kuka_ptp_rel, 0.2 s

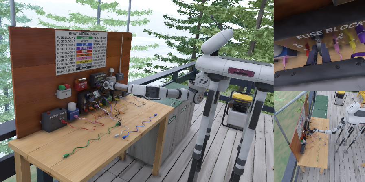R joints -58 97 101 68 88 39 -12, 972 263 130, 70 -1 -72, -2 -100 0, 13. Torso joints 613. Base. Camera -51 1485 732, 44 -85 -30, -87 -49 11

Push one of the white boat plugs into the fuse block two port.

PTP_REL {A1 1.05, A2 -0.47, A3 -0.22, A4 -1.78, A5 -0.46, A6 0.23, A7 1.06}
GRIP(0.0)
